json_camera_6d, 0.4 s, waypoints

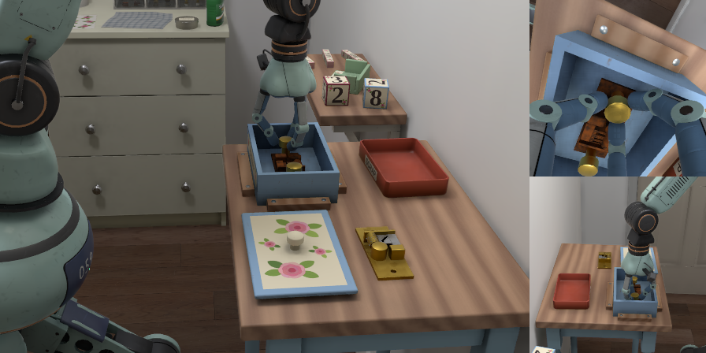R 38 -67 1183, -2 88 47, 100 3 -1, 25, tips 0 -20 146, 17 10 146, -19 10 146. Base. Camera 541, 2 -88 -47
{"arm": {"position": [0.038, -0.067, 1.183], "rotation": [0.025, -0.465, 0.885, 1.000, 0.027, -0.014], "gripper": 0.025, "thumb": [0.000, -0.020, 0.146], "index": [0.017, 0.010, 0.146], "middle": [-0.019, 0.010, 0.146]}, "base": [0.000, 0.000, 0.000]}

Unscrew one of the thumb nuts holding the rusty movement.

{"arm": {"position": [0.038, -0.067, 1.183], "rotation": [0.661, -0.336, 0.671, 0.750, 0.320, -0.579], "gripper": 0.031, "thumb": [0.000, -0.023, 0.146], "index": [0.020, 0.011, 0.146], "middle": [-0.020, 0.011, 0.146]}, "base": [0.000, 0.000, 0.000]}
